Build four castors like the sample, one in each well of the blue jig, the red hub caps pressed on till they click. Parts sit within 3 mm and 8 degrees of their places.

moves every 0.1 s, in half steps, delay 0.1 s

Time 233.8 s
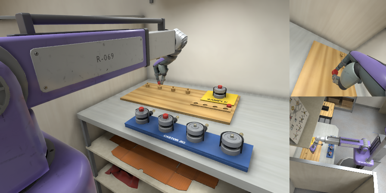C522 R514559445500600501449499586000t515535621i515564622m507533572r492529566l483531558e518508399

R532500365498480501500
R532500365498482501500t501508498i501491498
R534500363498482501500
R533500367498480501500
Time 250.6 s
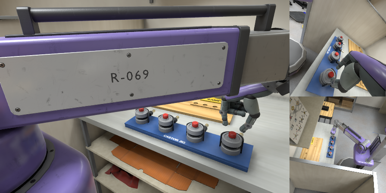C522 R554559349500600500431500572012t515525622i515570622m506535584r491531577l482532568e552508325

R505500509m500501503
Rm500501502
R500498500m500501501
hold
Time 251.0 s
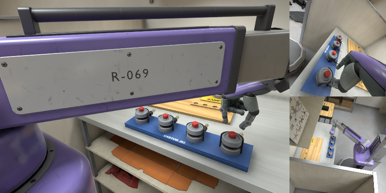C522 R555559351500600500431500572013t515525622i515570622m506536587r491531578l482532570e553508327

hold
Rt501500500i500499500
Rt515504501i500507501m500503504r500501501
Rt539524494i501533496m498525529r499506514l500501502
Rt550544479i504556483m496572535r495546539l492519526
Rt538559463i510559472m497598514r493585531l481557530
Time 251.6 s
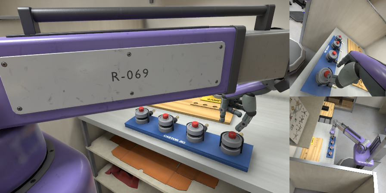C522 R555559351500600500431500572021t551543618i516599620m504559614r490539595l481535576e553508327

Rt505561456i510540473m500589485r493596504l480576514
Ri508519483l484566493
Rt488518487i503503497m502511492l494534486
Rt496501501i501482514m501493506r500509492l498514489
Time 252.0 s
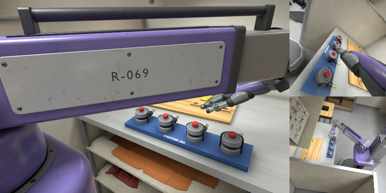C522 R555559351500600500431500572026t561601575i526639594m504645602r483631602l461609592e553508327

Rt500489512i497436522m500454522r501484511l500500499
Rt494478520i494404495m500408504r504432517l505467515
Rt480469522i494414467m501399469r508399487l515428504
Rt478476516i495451458m502428456r508411459l519421479
